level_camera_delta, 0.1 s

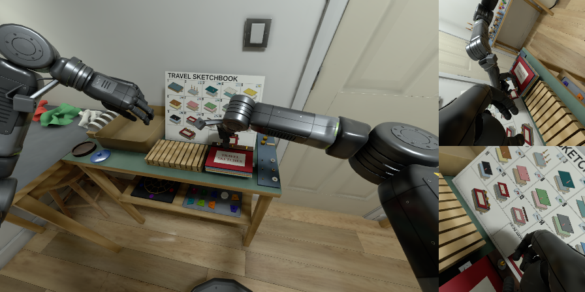R 10 384 430, 1 100 4, -24 -3 97, 16, tips 17 25 107, 17 68 108, 6 43 74, -9 40 65, -21 39 59. L -240 237 375, 9 90 42, -98 1 19, 30, tips 15 -24 124, 24 -69 125, 6 -69 125, -10 -40 66, -22 -39 59. Base. Head 4 33. Camera 1258, -1 68 73, 100 1 0

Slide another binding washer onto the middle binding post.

R554494489499503501499t500500500i500500500m500500500r499501501l500500500 L501500500500500500500t500500500i500501500m500501500r500500500l500500500 B500500500
